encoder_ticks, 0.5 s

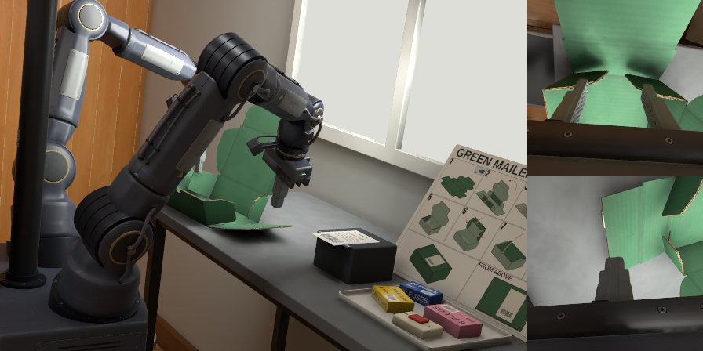R joints -7 25 17 92 -11 58 21, 480 -57 98, 11 34 -93, -9 94 33, 0. L joints 0 16 -5 92 -20 72 -84, 444 308 80, -2 0 -100, 100 8 -2, 62. Torso joints 350. Base. Camera -486 -1507 524, 53 82 -21, 85 -51 13
1974,2330,2237,3097,1926,2713,2292,0,2049,2230,1986,3100,1823,2865,1091,62,350,0,0,2048

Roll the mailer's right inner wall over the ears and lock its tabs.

2080,2385,2249,3174,1996,2570,2168,0,2052,2238,1986,3104,1826,2857,1089,63,349,0,0,2048
